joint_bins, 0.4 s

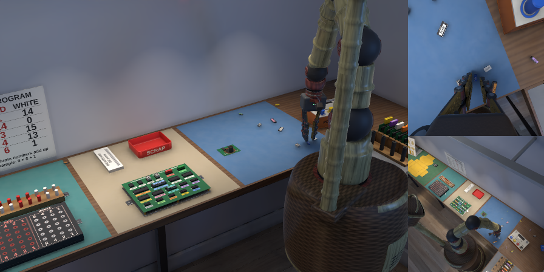R joints 45 5 41 109 0 25 -5, 333 -299 46, 0 0 -100, -64 -77 0, 20. Torso joints 248. Base. Camera -520 1213 990, 60 -63 -49, -73 -69 -1

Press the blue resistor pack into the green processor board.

128 132 131 126 128 124 128 39 128 128 128 128
